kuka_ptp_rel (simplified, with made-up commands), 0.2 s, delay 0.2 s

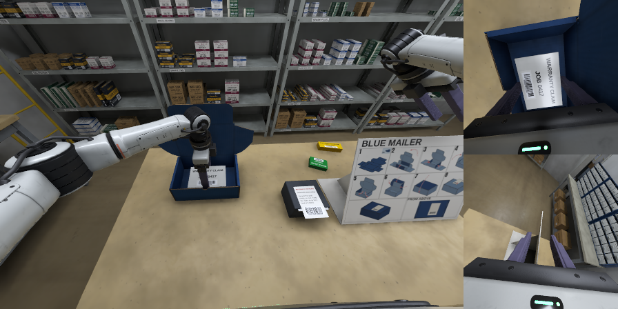R joints 109 36 -133 36 -108 101 -113, 507 -656 316, -34 -74 -58, -87 1 50, 50. L joints 76 16 -86 71 -103 86 -35, 532 73 54, 0 0 -100, 100 -1 0, 104. Torso joints 387. Base. Camera 151 -5 558, 70 -4 -72, -6 -100 0

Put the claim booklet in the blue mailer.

R: PTP_REL {A1 -0.24, A2 -0.22, A3 0.03, A4 -0.49, A5 0.05, A6 -0.10, A7 -0.21}
L: PTP_REL {A1 -0.61, A2 -0.38, A3 -0.32, A4 -0.98, A5 -0.30, A6 -0.78, A7 -0.44}
L: GRIP(98.4)
